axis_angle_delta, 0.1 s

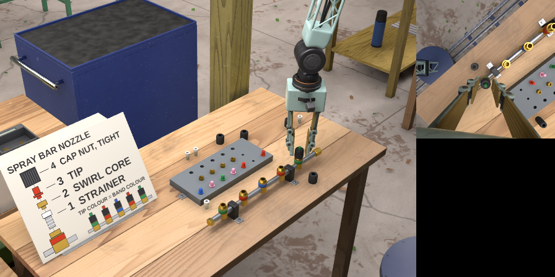R 644 61 111, 0 0 -100, 100 -3 0, 39. Base. Camera 890 1667 1248, 3 -82 -57, -100 -4 0

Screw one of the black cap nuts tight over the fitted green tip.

position: 0.0 0.0 0.0; rotation: 0.00 0.00 1.00 15.6
base: 0.0 0.0 0.0
